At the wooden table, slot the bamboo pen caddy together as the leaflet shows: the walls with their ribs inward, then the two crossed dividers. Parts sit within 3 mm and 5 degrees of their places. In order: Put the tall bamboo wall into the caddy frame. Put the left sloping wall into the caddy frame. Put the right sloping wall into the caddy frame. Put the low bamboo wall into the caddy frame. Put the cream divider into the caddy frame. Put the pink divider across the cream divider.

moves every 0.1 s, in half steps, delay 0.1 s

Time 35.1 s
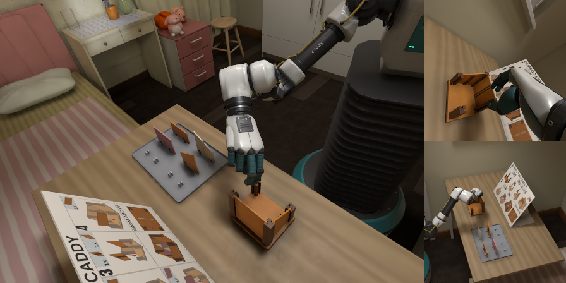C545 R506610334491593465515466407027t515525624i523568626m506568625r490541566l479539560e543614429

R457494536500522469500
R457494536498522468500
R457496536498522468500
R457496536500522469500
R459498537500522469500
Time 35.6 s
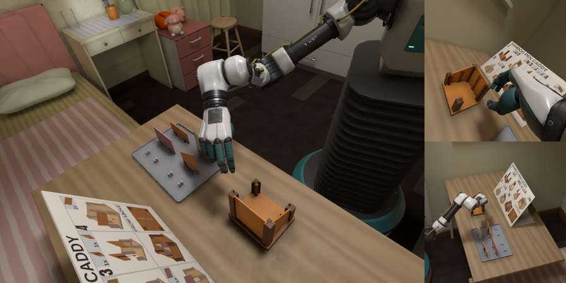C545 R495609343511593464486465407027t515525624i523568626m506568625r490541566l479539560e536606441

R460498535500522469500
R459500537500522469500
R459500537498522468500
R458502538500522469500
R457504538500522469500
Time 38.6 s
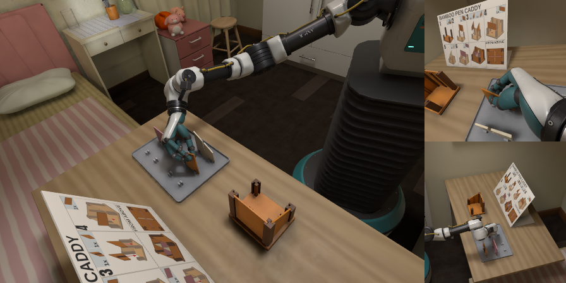C545 R467628367550568446427500432002t515536625i524552626m506554625r490541565l479539559e531597448

R504482501t500506499
R504468501
R504460501
R504454501
R504458501
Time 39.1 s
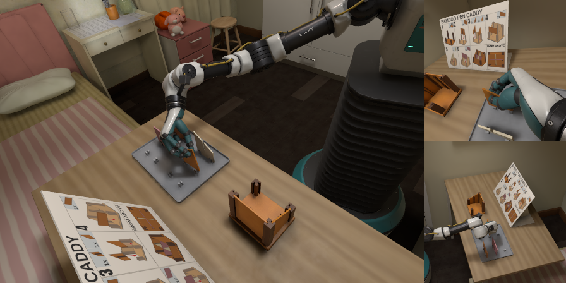C545 R467622367550568446427500432001t515536625i524551626m506553625r490541563l478539557e531596449

R504466501
R503476503t501506498i499497499m500498499r499501499l501501499
R503486503
hold
hold
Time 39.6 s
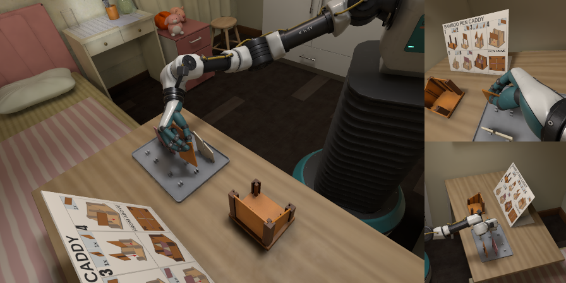C545 R467617367550568446427500432001t515537625i524551626m507553625r490541562l479540556e530594450

hold
R506482500500502500500
R507468496500506500500
R511454489500514500500
R516450479502522501500
R518452472502528499500t502506499m499497499
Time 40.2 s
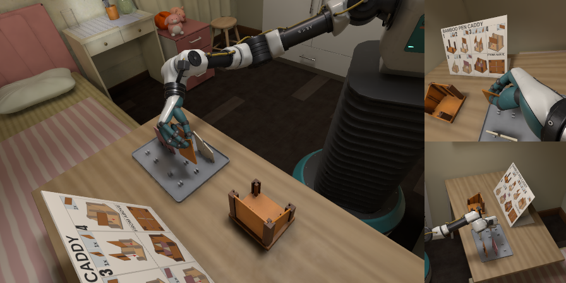C545 R467611365547568443422501437001t515537625i524551626m507553625r490541562l479540556e530593453

R517458467501532498500
R518464465501534498500
R520468464501534498500
R522472465502534499500
R523474463502536501500
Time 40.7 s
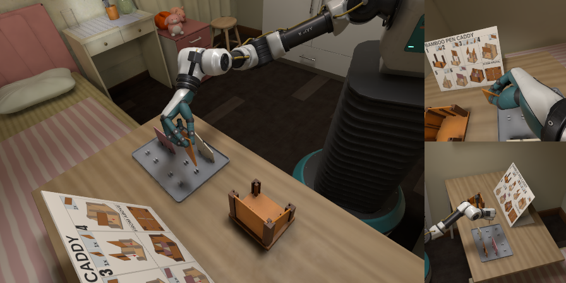C545 R471602356530568433408503462001t515536625i524551626m506553625r490541562l479540556e531596455

R525474463500538500500
R526474464501540498500
R528478466502540499500
R530480467502538499500
R533482470502538499500
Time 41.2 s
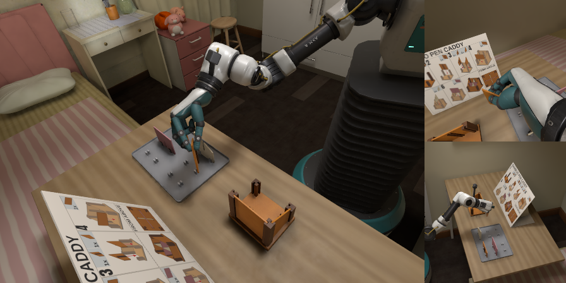C545 R476597347506569428400504495001t515536625i524551626m506553625r490541562l479540556e538608439

R535482472502538499500
R538486473502538499500
R538488473502538499500
R540490476502540499500
R543490479504540499500
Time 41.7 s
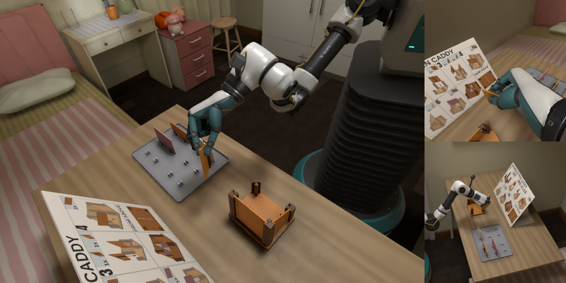C545 R483593340483570430404505529001t515536625i524551626m506553625r490541562l479540556e551616412

R545492481505538497500
R546492482503538497500
R548496482502538499500
R548498482504538499500
R548500484504538499500
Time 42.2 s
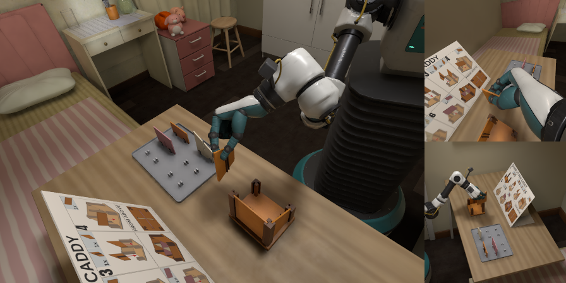C545 R494592335462572441420506559001t515536625i524551626m506553625r490541562l479540556e568614392

R545504485502536499500
R539512488502530499500
R530516489502524499500
R518518495500514500500
R509516496500506500500
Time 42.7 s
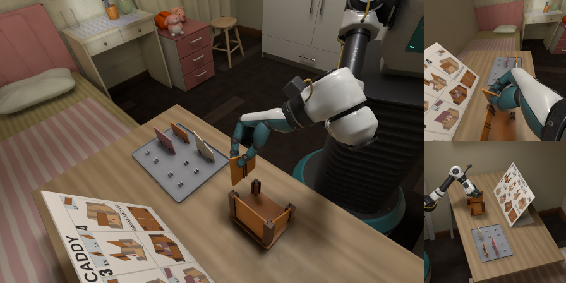C545 R502595332449573455439505579001t515536625i524551626m506553625r490541562l479540556e580611382

R504510499500502500500
hold
hold
hold
R503500503500494500500
R503504505501488502500
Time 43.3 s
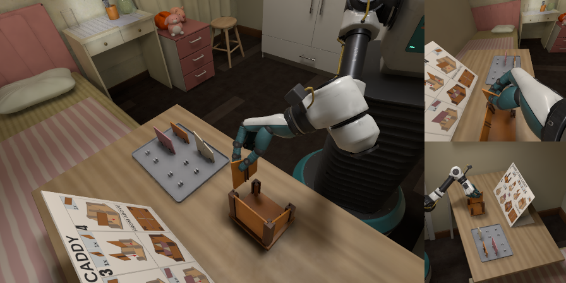C545 R503597332448573456440505580001t515536625i524551626m506553625r490541562l479540556e581612382

R503508505
R504510501
R502514499
R502516501
hold
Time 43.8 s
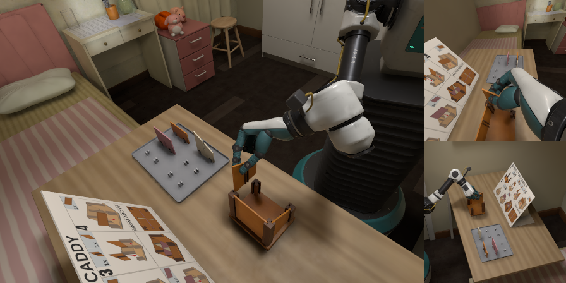C545 R503601332450573454436504577001t515536625i524551626m506553625r490541562l479540556e582615384

hold
R504496501
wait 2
R501516498500498500500
R501536498
R501540498
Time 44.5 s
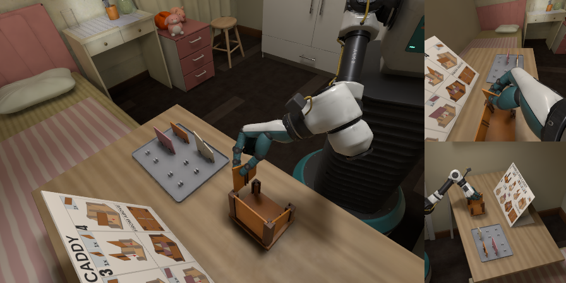C545 R503603332450573454436504576001t515536625i524551626m506553625r490541562l479540556e582616385

R501528498
R502516501
R502510501
R504510501
R504514501
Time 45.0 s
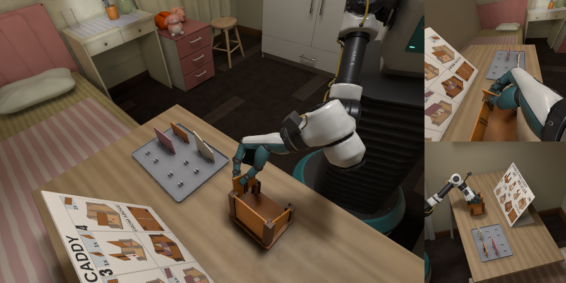C545 R502611332450573453435504576001t515536625i524551626m506553625r490541562l479540556e583619388

hold
R502500501
hold
hold
R501518502499500498500
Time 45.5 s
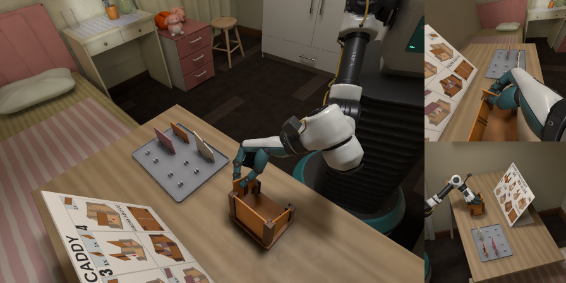C545 R503614332450573453435504576001t515536625i524551626m506553625r490541562l479540556e584620389

R501540502499500496500
R501550502t500506498i499496499
R502540501501500498500
R502528501
R502516501
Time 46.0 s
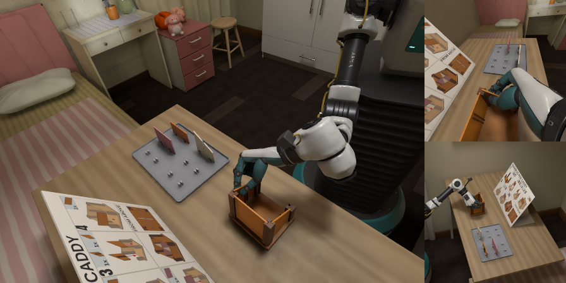C545 R502623332452574453435506576001t515536625i524551626m506553625r490541562l479540556e585623392

hold
R504500501
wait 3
R502498501t500503499i500498499m500499499
R502494501t499500500i500501500m500499500
R502486501t500498500i500503500m500502500
R502474501t500496500i501508502m500505500
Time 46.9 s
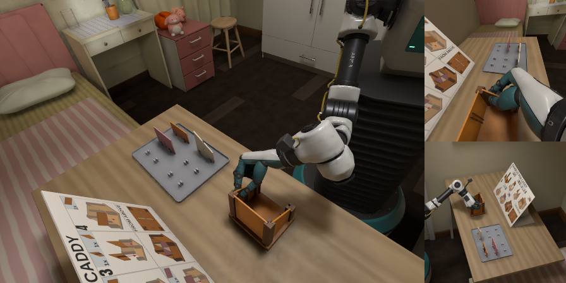C545 R502625332452574453435506576001t515535625i524550626m506553625r490541562l479540556e585624393

R501450504502498501500t500491499i501515500m500511500r500500501l500500501
R497432510506494502500t500488499i501521498m500513500r500500502l500500502
R485436525515488500500t500494499i499515499l500499503
R473456540523480500500t500498500i499507499r500500502
R466472549529476500500i499500500
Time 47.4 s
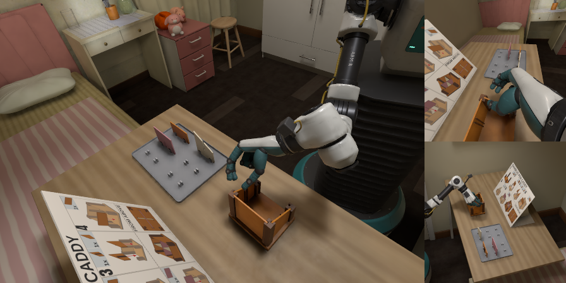C545 R501614334454576455432502573028t515524624i524568625m506566625r490541563l479540558e581621390

R466480551531474500500i500498500r500500501l500500501
R466484549529474500500t500501500r500499501
R468486549529476500500
R468488549529476500500r500499501
R468488549529476500500
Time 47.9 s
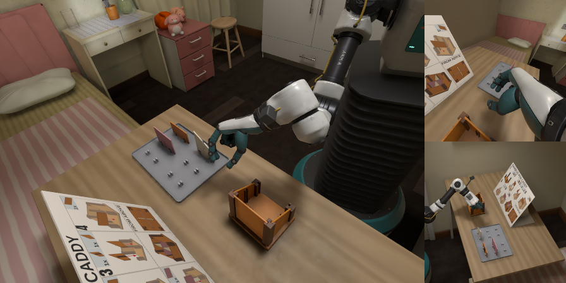C545 R492610347463587467418486555027t515526624i524568626m506567625r490540565l478539559e570621398

R468490547529476500500
R468492547529474500500
R468494547529474500500
R468494549531476500500
R468494549531476500500
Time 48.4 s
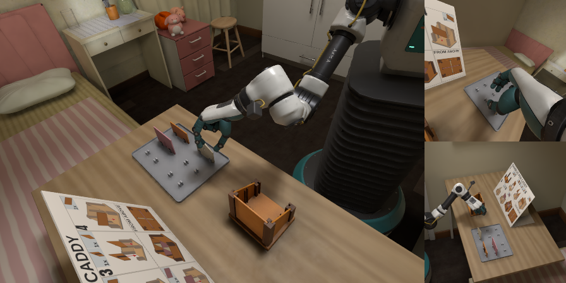C545 R483609360470594483408476530027t515526624i524568626m506567625r490540566l478539559e559621409

R468496549529474500500
R468498547529474500500
R468498547529476500500
R468500547529476500500
R468500547529476500500
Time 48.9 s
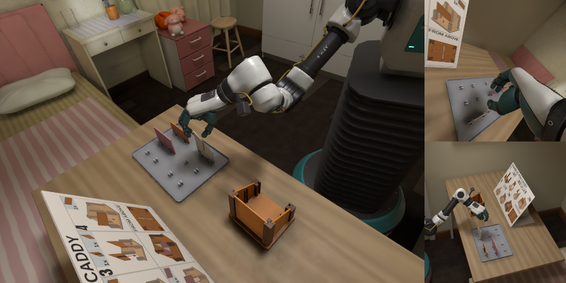C545 R474609373472596503404472501027t515526624i524568626m506567625r490540566l478539559e550619422

R470504548529474500500
R468504549529474500500
R468504547529474500500
R470506548529476502500
R470508548529476502500
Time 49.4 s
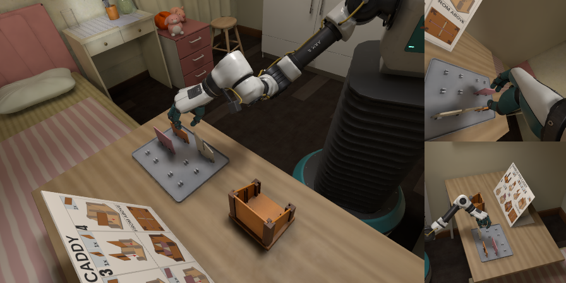C545 R465611386470593521407476473027t515526624i524568626m506567625r490540566l478539559e542614438

R470510550529474500500
R470512550529474500500
R470516548527476499500
R470520548527476499500
R470526548529476500500
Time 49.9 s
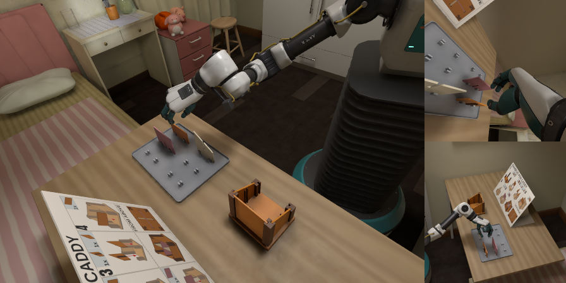C545 R457615399464586537416487448027t515526624i524568626m506567625r490540566l478539559e537606455

R473534545527476499500
R478540535521480499500
R487534524513488499500
R497526512506494502500
R501514504502498501500
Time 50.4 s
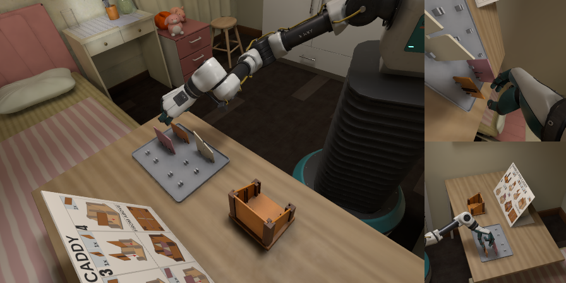C545 R450624409457577547426500432027t515526624i524568626m506567625r490540566l478539559e536600466

hold
hold
hold
R504510501t500505500i500494500m500496501
R504524501499502502500
R504534501t500505500i500494500m500495500
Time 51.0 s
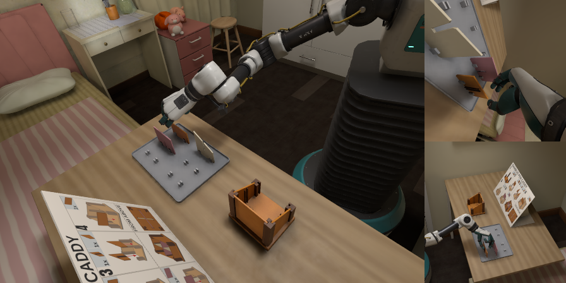C545 R450627410456577547427500432025t515527624i524567626m506567625r490540566l478539559e537601466

R504532501t500504500i500494500m501494500
R504526501t500504500i500494500m501494500
R504518501t500504500i500494500m500495500
R502508501t500504500i500494500m500494500
R502502501t500504500i500494500m500494500
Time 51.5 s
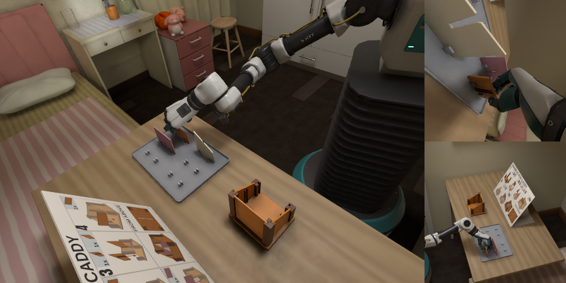C545 R450635410456576548426500432009t515534624i524557626m507558626r490540566l478539559e540607464

R502498501t500505500i500495500m500494500
Rt500505500
Rt500504498i499496498m500498498r500500499
Rr500501498l501500498
R501490502r500500497
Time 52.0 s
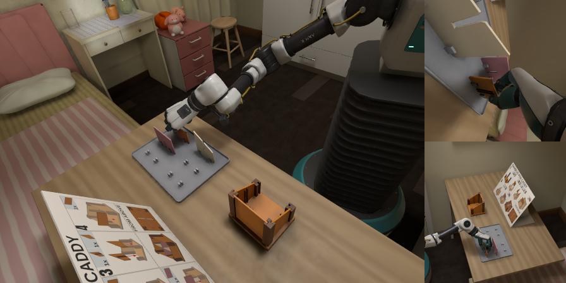C545 R450636410456576547426500432001t515537625i524552626m507553626r490540566l478539559e540608464

R502482501i499498499r500500497l501500497
R504470501
R504456501
R504426501
R502400501
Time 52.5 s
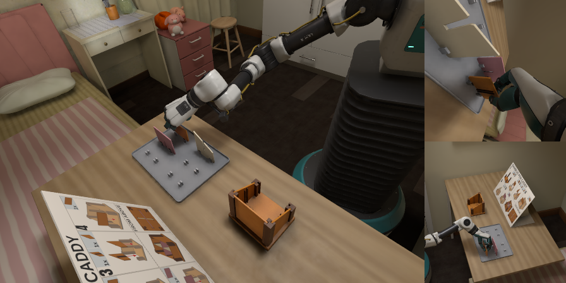C545 R450631410456576547426500432001t515536624i524552626m507553625r490540562l479539556e538604465

R504386501
R504386501
R504388501
R504392501
R504414501
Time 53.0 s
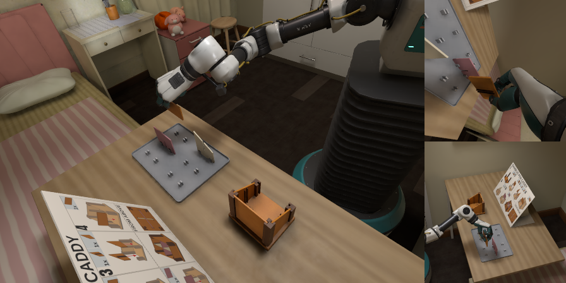C545 R450605410456576547426500432001t515537624i524552626m507553625r490540562l479539556e532589467

R502440501
R501470502
R503486503
hold
R504496501
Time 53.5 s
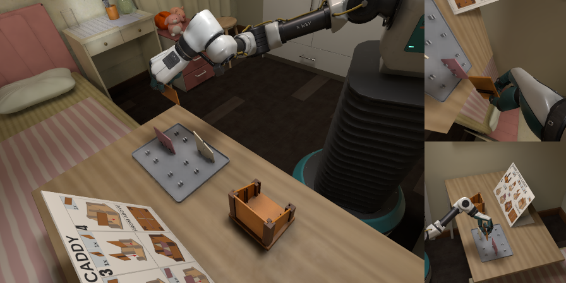C545 R450592410456577547426500432001t515537624i524552626m507553625r490540562l479539556e530588463

hold
B500498503
B501491510
Rt501503499m499499500r500501499 B503481521
B504471532
